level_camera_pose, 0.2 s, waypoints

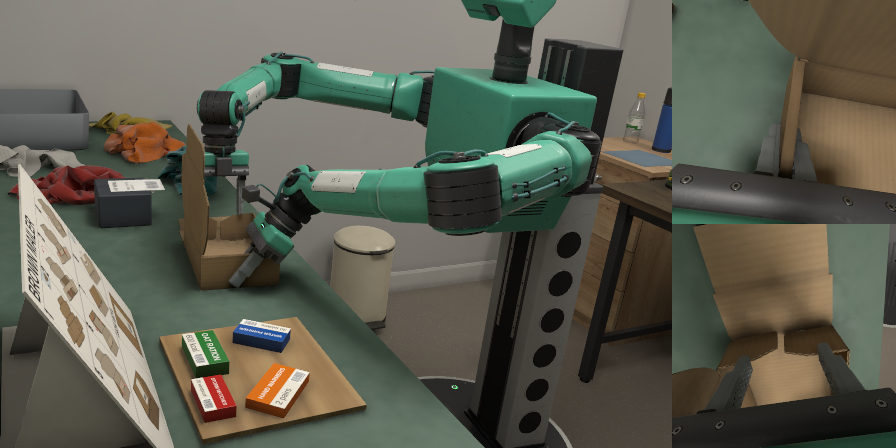R -200 503 1370, 5 99 -13, 94 0 35, 72. L -137 555 1157, -58 79 -21, -33 1 94, 9. Base. Camera 1395, 3 35 94, 100 -8 0
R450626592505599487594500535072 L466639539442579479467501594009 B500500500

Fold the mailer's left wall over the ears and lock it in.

R449621594505599487594500535066 L465641539441578479466500594000 B500500499
